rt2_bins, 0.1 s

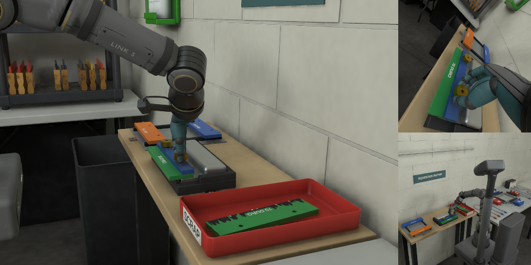R 493 -66 64, 0 0 -100, 30 96 0, 19, tips 13 23 104, 20 54 105, 6 56 105. Base. Camera 245 -834 342, 34 90 -27, 94 -35 0

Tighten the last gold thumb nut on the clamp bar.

0 129 128 127 128 128 89 241 128 128 128 128 128 128 128 128 128 128 128 128
